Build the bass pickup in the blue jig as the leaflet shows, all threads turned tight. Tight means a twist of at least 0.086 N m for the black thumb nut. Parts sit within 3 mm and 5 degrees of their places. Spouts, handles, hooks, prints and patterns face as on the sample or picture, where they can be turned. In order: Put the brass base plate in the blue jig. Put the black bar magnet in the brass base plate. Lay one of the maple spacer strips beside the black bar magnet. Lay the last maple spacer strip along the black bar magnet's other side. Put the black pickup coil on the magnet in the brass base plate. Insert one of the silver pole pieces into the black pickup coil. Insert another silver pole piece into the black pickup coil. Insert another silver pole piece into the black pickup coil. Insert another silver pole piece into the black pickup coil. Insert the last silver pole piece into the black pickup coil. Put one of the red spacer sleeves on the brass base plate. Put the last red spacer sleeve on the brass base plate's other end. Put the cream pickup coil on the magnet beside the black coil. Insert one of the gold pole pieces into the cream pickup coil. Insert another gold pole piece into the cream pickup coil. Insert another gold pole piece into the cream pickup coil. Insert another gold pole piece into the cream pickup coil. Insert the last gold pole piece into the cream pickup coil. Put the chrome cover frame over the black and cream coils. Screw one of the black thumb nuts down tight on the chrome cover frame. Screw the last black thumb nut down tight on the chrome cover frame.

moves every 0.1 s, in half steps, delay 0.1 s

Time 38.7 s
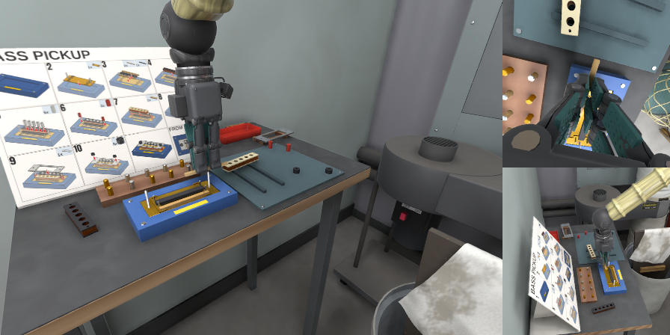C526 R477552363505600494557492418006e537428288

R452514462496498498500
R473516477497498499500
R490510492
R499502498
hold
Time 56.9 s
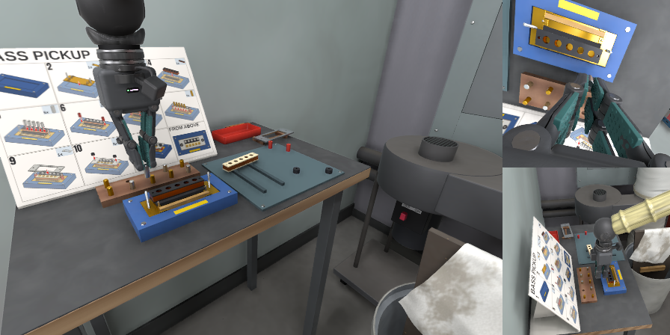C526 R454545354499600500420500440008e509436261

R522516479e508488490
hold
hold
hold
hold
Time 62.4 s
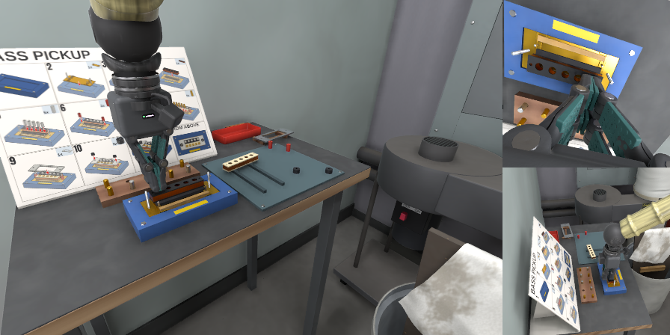C526 R459553350498600503420500440000e511432259

R495482503
R467472523499500498500
R438474544496500498500e475542535
R421496555496500498500e464564551
R421512555496500498524e467572559
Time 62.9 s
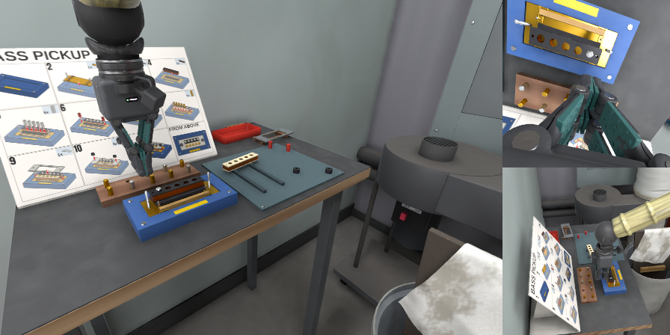C526 R450549357499600502420500440000e509436262

R445520540497500499500e475560549
R472524523
R488516508
R497506502500500500500
R500500500
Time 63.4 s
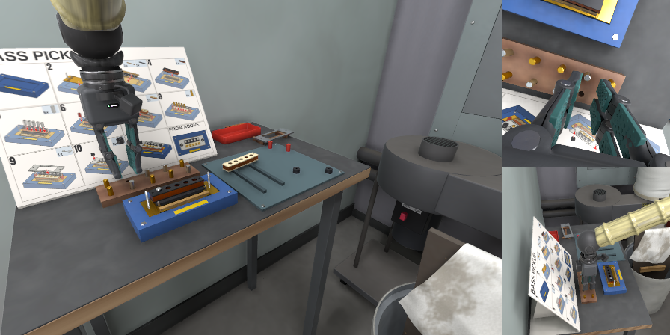C526 R439553364500600500420500440024e503449272

hold
R502502499500500500497
R503508501
R504518502
R504524502
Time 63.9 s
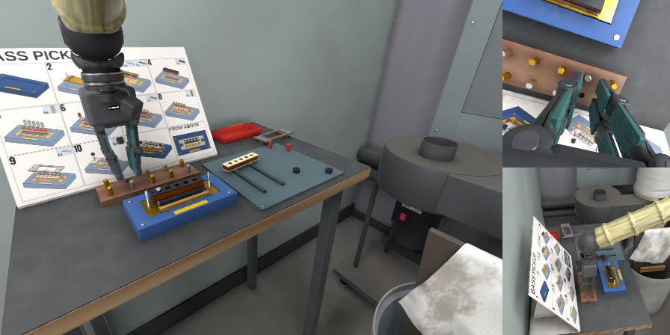C526 R440555365500600500420500440021e503450273

R501522502
R500514500
hold
hold
R500500500501500502479
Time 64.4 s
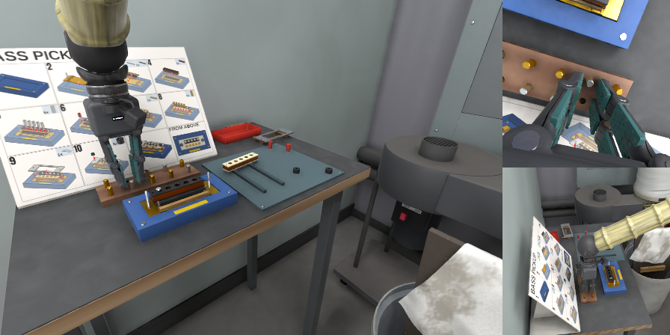C526 R440559365500600500420500440021e502451274

R500500500
R500498500500500500500
hold
R499498498
R499486498
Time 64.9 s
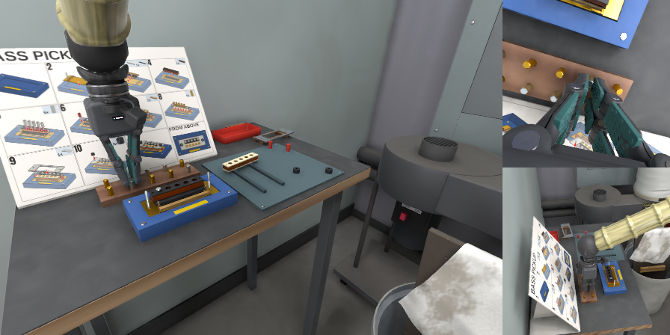C526 R440559365500600500420500440008e503451274

R503468498
R513448491
R530438483
R551450472e525444461
R568472461
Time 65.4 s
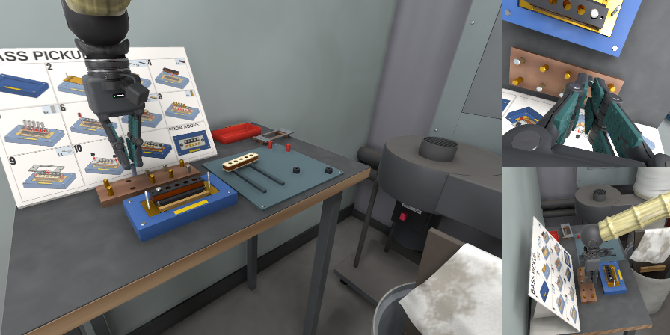C526 R444547362499600500420500440008e506444270

R573490458
R570500460
R551510472
R528516484
R510512494
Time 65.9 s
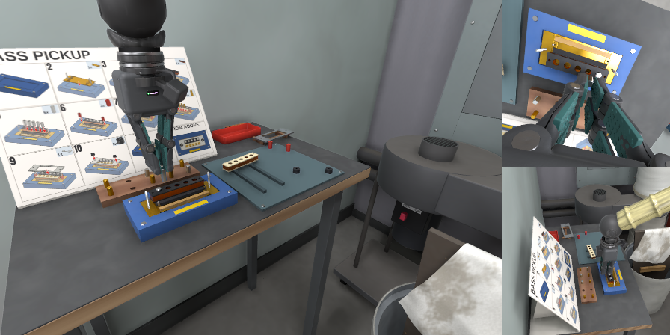C526 R461547353499600500420500440008e514431260

hold
hold
hold
hold
R500502500
R500504500
